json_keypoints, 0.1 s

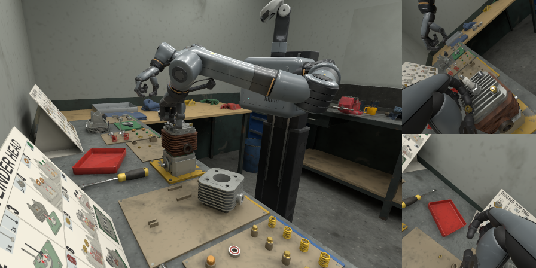R 528 -326 237, 0 0 -100, 100 -10 0, 9, tips 17 28 107, 26 64 109, 6 43 74, -13 40 67. L 582 -18 176, 1 0 -100, 17 99 0, 7, tips 17 -30 107, 25 -63 109, 6 -44 75, -13 -41 66. Base. Camera 977 584 379, -62 -73 -29, -77 64 4
{"right": {"points": [528.9, -326.2, 356.8, 513.9, -324.8, 236.8, 542.8, -327.7, 236.7], "thumb": [17.4, 28.3, 107.3], "index": [25.6, 64.5, 108.7], "middle": [5.6, 43.3, 74.4], "ring": [-13.1, 40.2, 66.6]}, "left": {"points": [581.3, -17.8, 296.4, 584.2, -5.3, 176.4, 579.7, -31.5, 176.5], "thumb": [16.8, -30.1, 107.3], "index": [25.4, -62.7, 109.2], "middle": [5.6, -43.7, 74.9], "ring": [-13.1, -40.6, 66.5]}, "base": [0.0, 0.0, 0.000]}

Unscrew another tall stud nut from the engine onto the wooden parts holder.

{"right": {"points": [529.3, -326.8, 356.4, 514.2, -325.4, 236.4, 543.2, -328.3, 236.3], "thumb": [17.5, 27.4, 107.3], "index": [25.7, 64.4, 108.8], "middle": [5.6, 43.5, 74.1], "ring": [-13.2, 40.2, 66.1]}, "left": {"points": [582.3, -18.7, 296.3, 584.6, -8.0, 176.3, 580.8, -30.4, 176.4], "thumb": [17.3, -33.1, 107.3], "index": [24.9, -58.7, 109.2], "middle": [5.6, -43.7, 75.0], "ring": [-13.3, -40.7, 66.2]}, "base": [0.1, 0.0, 0.000]}
